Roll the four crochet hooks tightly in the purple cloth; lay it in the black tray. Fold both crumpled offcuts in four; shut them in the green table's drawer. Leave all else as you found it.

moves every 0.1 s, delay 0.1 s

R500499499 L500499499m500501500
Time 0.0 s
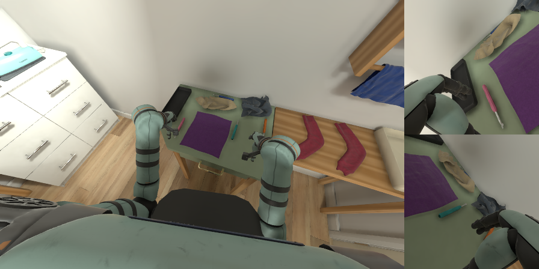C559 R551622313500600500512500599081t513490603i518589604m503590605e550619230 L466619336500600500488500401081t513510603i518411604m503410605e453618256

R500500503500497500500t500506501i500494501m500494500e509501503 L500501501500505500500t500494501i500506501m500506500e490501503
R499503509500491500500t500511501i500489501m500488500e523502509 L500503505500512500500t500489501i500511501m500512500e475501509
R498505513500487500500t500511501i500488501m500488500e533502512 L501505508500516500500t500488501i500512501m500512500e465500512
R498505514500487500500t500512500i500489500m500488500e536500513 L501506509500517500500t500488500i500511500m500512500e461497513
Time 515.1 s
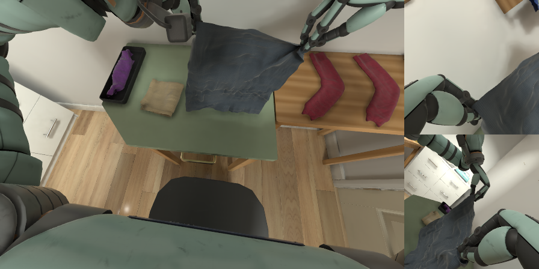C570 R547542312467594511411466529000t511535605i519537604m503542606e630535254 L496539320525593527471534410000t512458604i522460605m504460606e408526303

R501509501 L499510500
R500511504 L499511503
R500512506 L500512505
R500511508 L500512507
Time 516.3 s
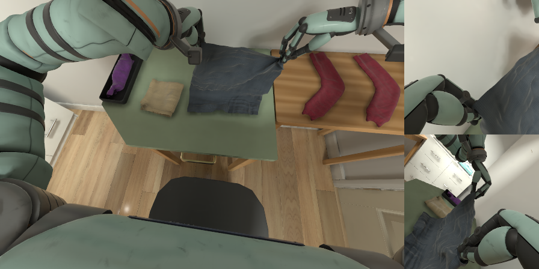C571 R549559325471595509409469529000t511535605i519537604m503542606e626545261 L497557331520595525468530410000t512458604i522460605m504460606e408541304

R501512515 L501512513499500501500
R501512515500500499500 L501512513
R501512514 L501511513
R501511514500501499500 L501511513500500500500
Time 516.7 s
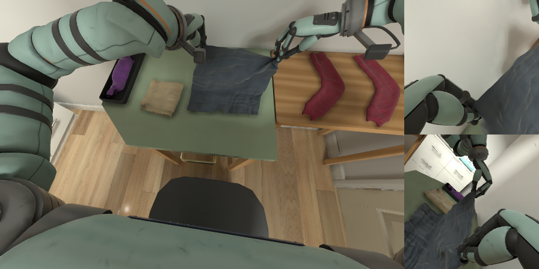C571 R549566332472596508409471529000t511535605i519537604m503542606e622549265 L498563338518596523468528410000t512458604i522460605m504460606e409546304

R501511514500500498500 L501511513499500500500
R501511514 L501511513
R501511514 L500511513500500500500
R501511514500501499500 L500511513
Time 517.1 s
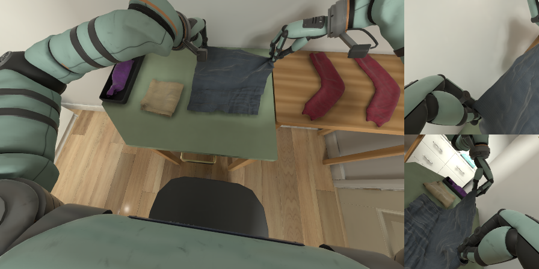C571 R550571338474596508408473529000t511535605i519537604m503542606e619552269 L498569344518596522468527409000t512458604i522460605m504460606e410550303

R502511514 L501511513499500500500
R501510513 L501511512
R500506507501500499500 L501506506
R500501501
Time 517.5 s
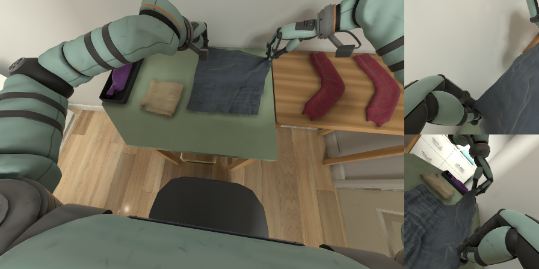C571 R551577345475596507408474530000t511535605i519537604m503542606e615555273 L499575350518596521468526409000t512458604i522460605m504460606e412553303

L499498499
hold
hold
R498499495 L498500494
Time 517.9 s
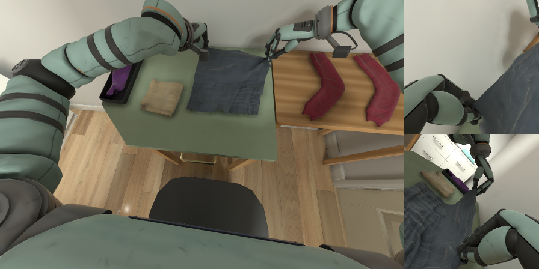C570 R551578346475597508408474529000t511535605i519537604m503542606e615555273 L499575351518596521468526409000t512458604i522460605m504460606e412554303

R497499489 L496501488
R496499487 L495501486
R496501486 L495502486
R495506485499499499500e504501495 L495508485499500501500
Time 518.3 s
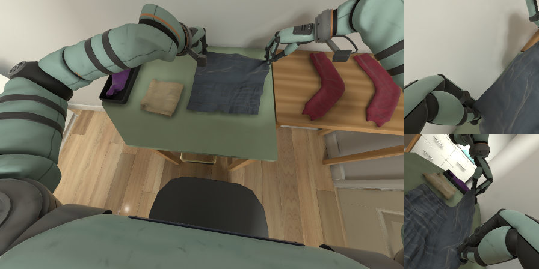C571 R550578342476597508408474529000t511535605i519537604m503542606e616555271 L498576347518596521468526409000t512458604i522460605m504461606e410555302

R495512484499497498500e503502496 L494514484498500501500
R494515484499497498500 L493516483497500501500
R494515483499497498500 L493516482
R494515482499497498500 L494516482498501501500
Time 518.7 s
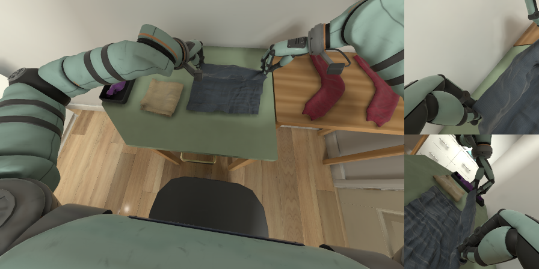C571 R548583336477597507407476527000t511535605i519537604m503542606e619556268 L495582340517597519468524408000t512458604i522460605m504461606e407557300

R494514483500497498500 L494516483497501501500
R495513485500497498500 L494514485498500501500
R496512486499497498500 L495512487498500501500
R496511486499497498500 L495511488
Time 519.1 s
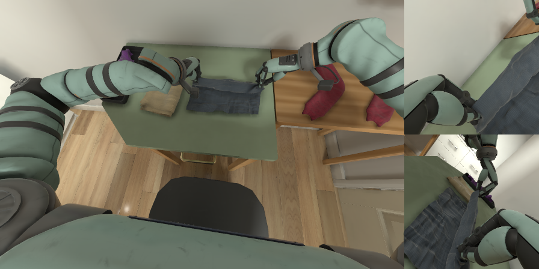C571 R546590329480598505405479523000t511535605i519537604m503542606e620559265 L493589333516597516467520408000t512458604i522460605m504461606e404561297

R496511487500497499500 L495510487499500500500
R495511487500496499500 L495510487498500501500
R496510487499496498500 L496510487
R496509488499497498500 L496510488498500501500
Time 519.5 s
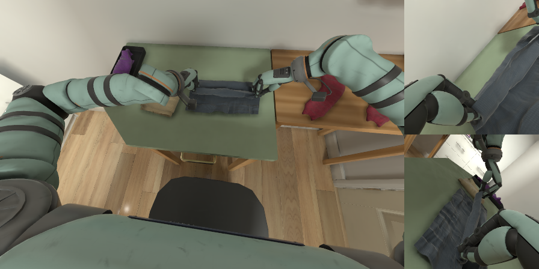C571 R544595323482598504403482518000t511535605i519537604m503542606e620561263 L491594328514598514466518408000t512458604i522460605m504461606e402564295

R497508489500498498500 L497508490
R498507490500498498500 L497507490498501501500
R497506490499498498500 L497507490
R498503494 L498504494499500500500
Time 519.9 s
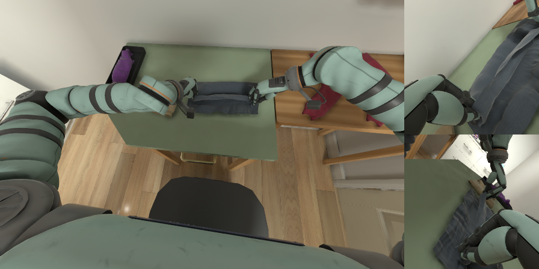C571 R543600319485599503402485515000t511535605i519537604m503542606e621563262 L489599324513598511466515407000t512458604i522460605m504461606e401566293

hold
hold
hold
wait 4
R500499497500500497500 L500499498498500502500
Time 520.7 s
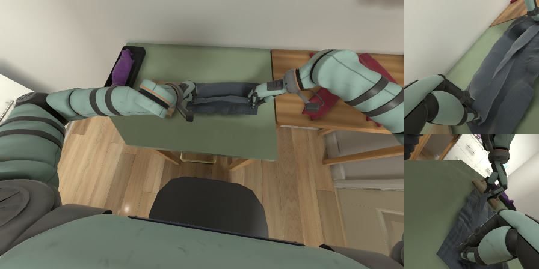C571 R543601317486599502402486514000t511535605i519537604m503542606e621563262 L489600322513599510466514407000t512458604i522460605m504461606e400567292

R500500496500500495500 L500500496496500504500
R499501495499500494500 L499501495495501504500
R499501495499500495500 L499501495496501504500
R499499497500500497500 L499499496
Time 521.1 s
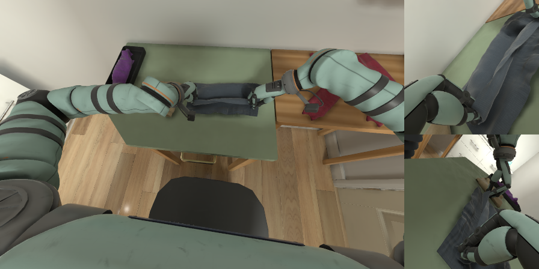C571 R543602316492600501401492514000t511535605i519537604m503542606e620561263 L489601321509599505465508407000t512458604i522460605m504460606e402566293

hold
R500499499
hold
Lt502488494i494509496
R500499499500500499500t502507497i499499499m500500498 L500499500499500500500t501497497i495504498m500500498
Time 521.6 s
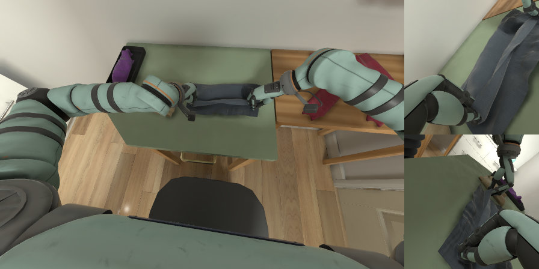C571 R543602316495600501401495514000t511535605i519537604m503542606e620561264 L489601320507600503464506407000t512458604i522460605m504460606e402565294

R499499499499500498500t502494500i500511502m500511500 L500499500498500501500t501513501i497490501m499486502
R499498499499500497500t502484500i500518502m500516499 L500498499498500501500t502522502i500481501m500481500
R499498499t502484500i501520501m500513499 L500498499498500501500t503523502i501480501m500481500
R499498499500500498500t501489500i499515499m500509499 L500498499498500501500t503526501i499480499m501487499
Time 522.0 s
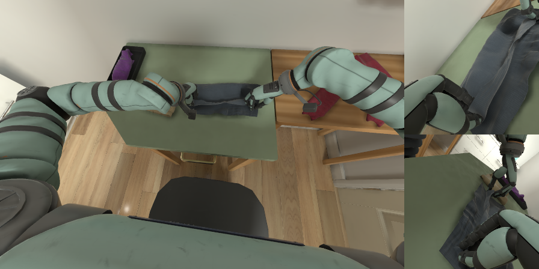C571 R543602316498600500401498514011t512527605i519548607m503553606e620560265 L489601320506600501464503407010t511470604i518448606m503446606e403565295

R499498499500500498500t500495500 L500498499498500501500t501511500i499492499
R500498499500500498500 L499499500498500500500t500504500
R500498499500500498500 L499499500498500500500i500501500m500499500
R500498499500500498500 L500498499498500501500
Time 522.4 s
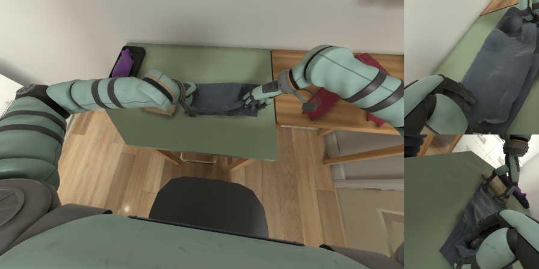C571 R543602315501600500401501514028t513519605i518559605m503559605e620559266 L488601320505600497464499407036t513485604i517436605m504437605e403564295

R500498499500500498500
R500498499500500498500 L500498499499500501500
R500497499 L500498500498500501500
R500497499500500498500
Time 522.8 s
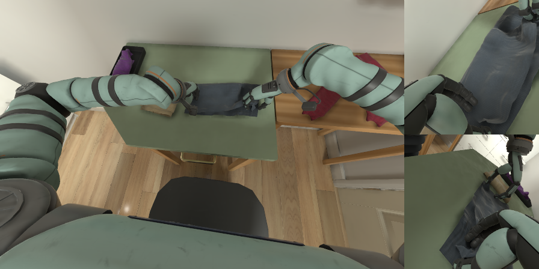C571 R543601315503600500401503514028t513519605i518560605m503559605e619558266 L489601320504600495464497407035t513484605i518437605m504437605e404563296

L500498499499500500500
hold
hold
R501495499500500501500 L499494499501501500500
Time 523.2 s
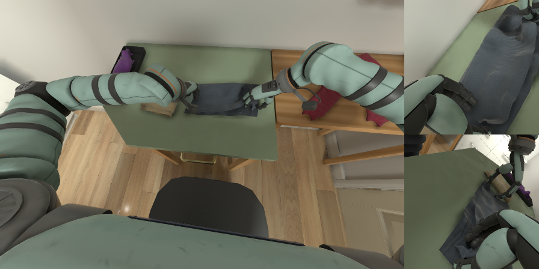C571 R543601315505600500401505514028t513519605i518560605m503559605e619557267 L489601320503600493464495407035t513484605i518437605m504437605e404562296

R501491498500500502500 L498490498503502499500
R501489498500500503500 L497488497503502499500
R502489499500500503500 L497488496503503499500
R503489500501500502500 L497488496503507499500
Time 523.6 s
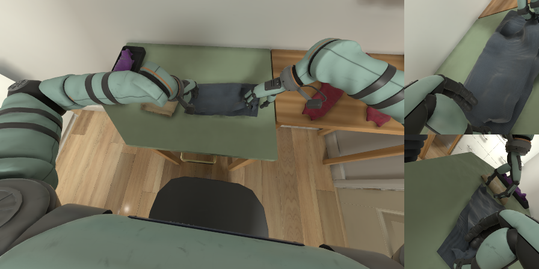C571 R544598315502600500401502514028t513519605i518560605m503559605e620556266 L488597320504600497462499408035t513484605i518437605m504437605e403561296

R503489500501500502500 L496488496503512499500
R503487501500500502500 L496487496504514499500
R504486502500500502500 L496487495504514499500
R505486503500500502500 L495488495503514500500
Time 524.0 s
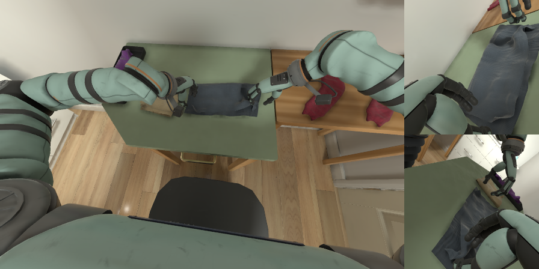C571 R545593316499600500401499514028t513519605i518560605m503559605e621555265 L486592319505600502446504416035t513484605i518437605m504437605e398558294

R505486502500500502500 L495488495503514500500
R504486502501500502500 L496487495503514500500
R504487502 L496488496503513499500
R503492501500500501500 L498492498502508499500
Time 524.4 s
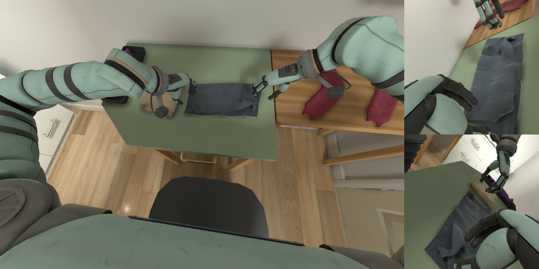C571 R547588317495600501401495514028t513519605i518560605m503559605e622552264 L485588317506600505429508430035t513484605i518437605m504437605e392554290

R501496500
L500499499
hold
hold
hold
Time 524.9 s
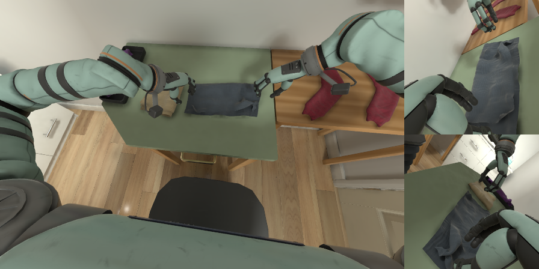C571 R548586318495600501401495514028t513519605i518560605m503559605e623551264 L484587317507600506426509433035t513484605i518437605m504437605e390553289

R500504510500501499500m500501501 L504504500497501504500
R500510522500503499500 L508509501495502507500
R501513526500504499500 L510510502494503508500
R501513525500504498500 L510510502494503507500
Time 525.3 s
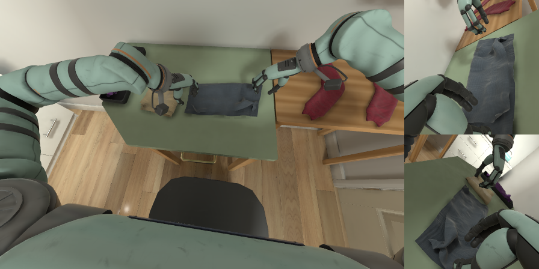C571 R548590324496600500401496516029t513519605i518560605m503560606e620553267 L486590317500600501425501434035t513484605i518437605m504437605e394553292

R501511525500504498500 L510510501494502507500
R501511523500504498500 L509510500494502507500
R500511514 L506508500495501506500
R499511505 L503507499496500504500
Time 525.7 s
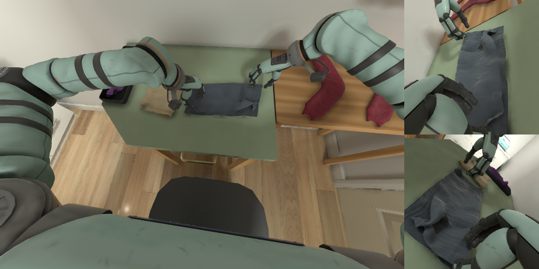C571 R548596335498600499402498522029t513519605i518560605m503560606e615556273 L490595318489599491423486438035t513484605i518437605m504437605e402554298

R499511501 L500507499497500504500
R500511500 L500507499498500504500
R500511499 L500507499498500503500
R499510500 L500507498498500503500
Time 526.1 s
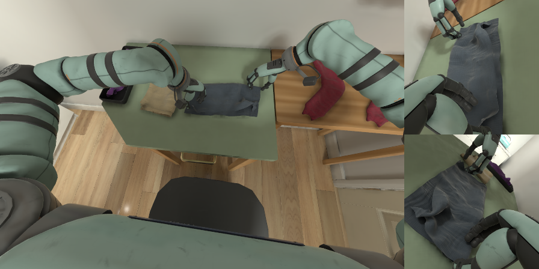C571 R548601336498600500402498522029t513519605i518560605m503560606e613559273 L490599318484598487424479438035t513484605i518437605m504437605e406554300

R499505500 L495504494498500502500
L490501490
R500500498 L487500488
L487499488
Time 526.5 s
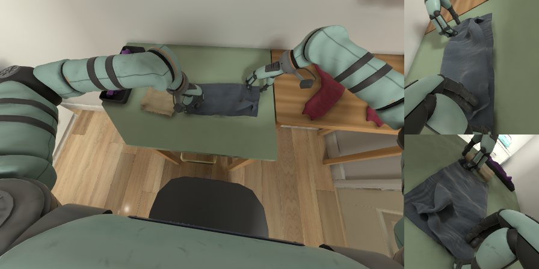C571 R548603336498600500402498522028t513519605i518560605m503560605e613561273 L487601315481597484425476439035t513484605i518437605m504437605e405555299

Ri500501500m501500500 L488499489
L489499490
L490499491
Rm500501500 L490499491
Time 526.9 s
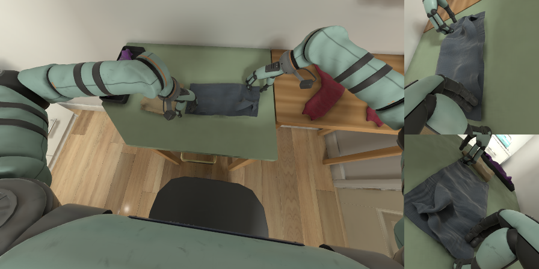C571 R548603336498600500402498522028t513519605i518560605m504560605e613561273 L482601310482597485425476439035t513484605i518437605m504437605e399554296

L490499490
L490497491500501500500
Rt500499500 L492488492500504500500
L495478494500508500500
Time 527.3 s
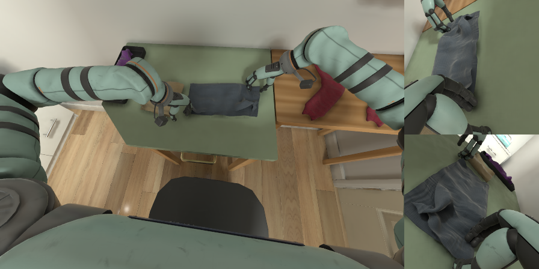C571 R548604336498600500402498522029t513519605i518560605m504560605e613561273 L478600307481597485424476440035t513484605i518437605m504437605e395552293

L506478499502511497500
L517483504504513493500
Ri501501501 L522487505504515491500
L521488505504514491500
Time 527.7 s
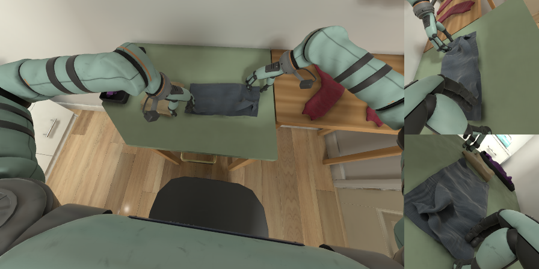C571 R548604336498600500402498522029t513518605i518560605m504560605e613561273 L482592307486599492413484453035t513484605i518437605m504437605e394549293

Rm500500501 L513492502503508494500
L505496500
Ri500501500 L501498499
hold
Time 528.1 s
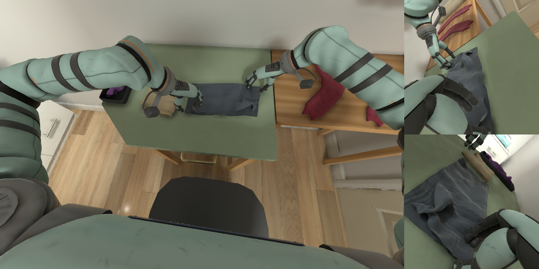C571 R548603336498600500402498522029t513518605i518560606m504560605e613561273 L487590309492600496408491462035t513484605i518437605m504437605e396551294

L502499499500501500500t500497500i500502500m500503500
L516499500500504501500i500501500m500501500
Ri500502500 L530499501500507501500t500492498i500504499m500503499
Rm500501500 L537500501500508501500t500499500i500500501m500501500
L538500501500508501500t500495499i500503500m500503499
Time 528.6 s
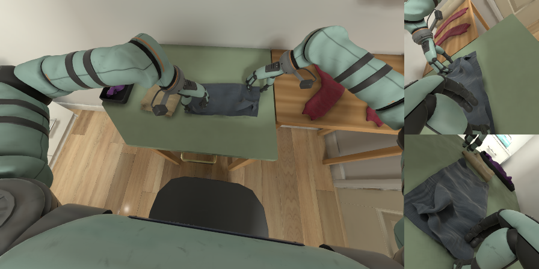C571 R548603336498600500402498522029t513518605i518560606m504560605e613561273 L494590309491600497406490468029t513481604i518439605m504439605e403553299

L537499501500508501500t500502501i500500501m500501501
Ri500501500 L536499501500508501500i500501500e539507513
L536500501500508501500m500499500
L537500501500508501500
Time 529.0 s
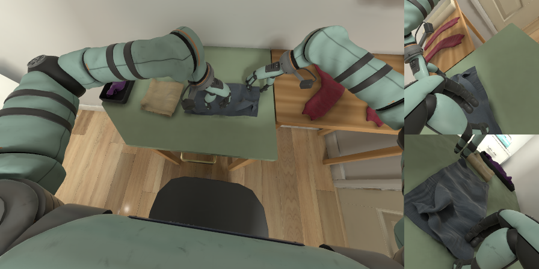C571 R548603336498600500402498522030t513518605i518561605m504560605e613561273 L510590310488599497403488480027t513480604i518440606m504441606e420555307

L537499501500508501500
L535500501501508500500
Rm499500501 L530505502501507500500
L525511503500506501500
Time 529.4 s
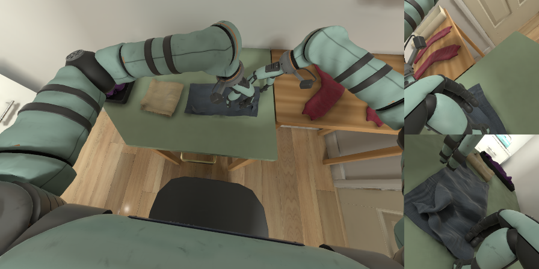C571 R548604336498600500402498522030t513518605i518561605m504561605e612561273 L526591311486599498401486492028t513481605i518440605m504440605e437555310

L523513504500506502500
Ri499500500 L521513503501505502500
L513510502501503501500
L504508501
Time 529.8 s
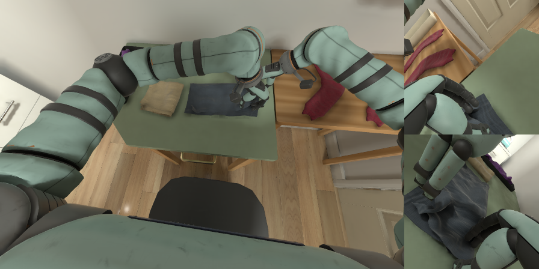C571 R548603336498600500402498522030t513518605i518561605m503560605e612561273 L537597313482598500402482501028t513481605i518440605m504440605e450557310

Rm500501500 L499507500500500499500
Ri501499500 L499506500
Rm501501500 L499506500
L499506499
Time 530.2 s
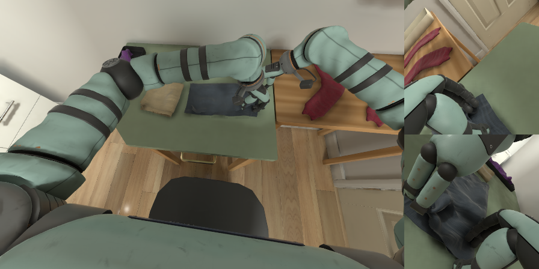C571 R548603336498600500402498522030t513518605i517561605m503560605e613561273 L538601314483598500402483502028t513481605i518440605m504440605e451560309

L500503496
L501500494
L501499493
Rm500500501 L501499493m500500501
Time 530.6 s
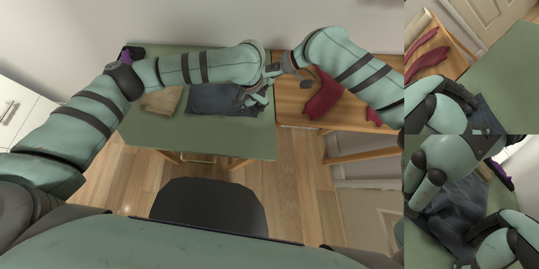C571 R548604336498600500402498522030t513518605i518560605m504560605e612561273 L539603313483598500402483502027t513481605i518441605m504440605e451561308

L501499492
L501499492i500499500
L501499493
L501499493i500498500
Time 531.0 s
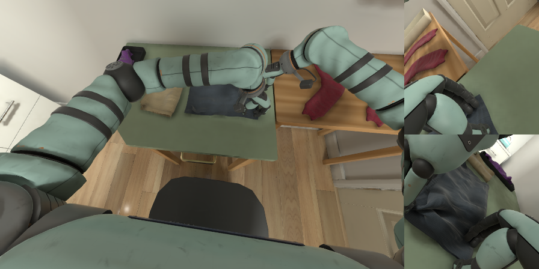C571 R548603336498600500402498522029t513518605i518560605m504560605e612561273 L540603310483599500402483502027t513481605i518441605m504441605e452561308

L501499493m500498501
L501499493
Ri499500500 L499495495500500497500i500501500
L497491498500500494500i500501500
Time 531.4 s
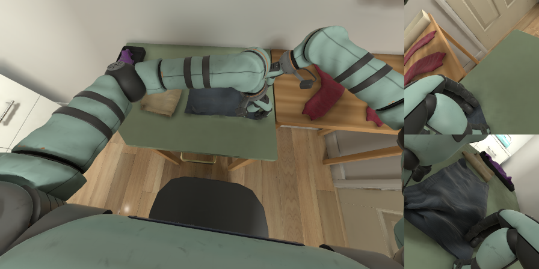C571 R548603336498600500402498522029t513518605i518560605m504560605e612561273 L540603307483598500402483502028t513481605i518439605m504441606e452561308

L497489500500500493500m500500499
L497490500500500494500
Rm499501500 L498494499500500496500
L499497499
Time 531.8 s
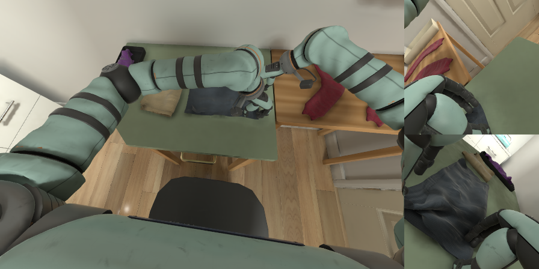C571 R548603336498600500402498522029t513518605i517560605m504560605e613561273 L540599307492600500400492502028t513481605i518440605m504440605e448563308

Ri501500500 L499498500
hold
hold
hold
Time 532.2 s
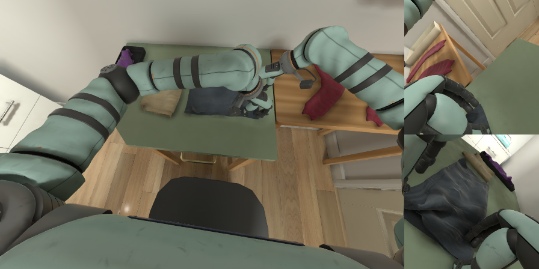C571 R548604336498600500402498522029t513518605i518560605m503560605e612561273 L540599307493600500400493502028t513481605i518440605m504440605e447563308

Rm500501501 L502499505499506498500
L504499511499512496500
L504499512499513495500
L504499511500512495500
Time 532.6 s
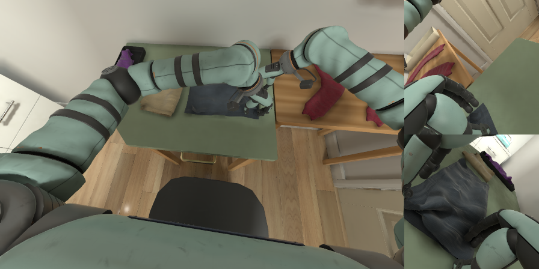C570 R548604336498600500402498522029t513518605i518560605m503560605e612561273 L541599310496600500401496511028t513481605i518440605m504440605e448564308

Rm500501500 L502502508500508497500
L500505504
Rm501501500 L499506501
L499506501
